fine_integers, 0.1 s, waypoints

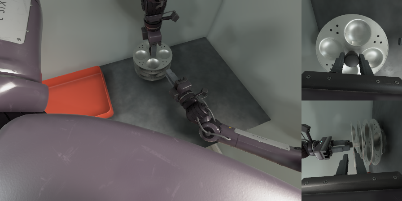R 485 66 883, 69 73 -2, -1 -1 -100, 17. L 575 172 902, 1 0 -100, -87 -50 -1, 34. Base. Camera 112 20 1368, 41 14 -90, 33 -94 0
48498,6555,88342,-15062,5991,-5889,1680,57546,17194,90163,-27193,15675,-86,3438,0,0,0

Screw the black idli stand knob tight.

48558,6592,88283,-14935,5914,-5843,1680,57449,17222,89516,-24803,19225,-7,0,-20,18,1
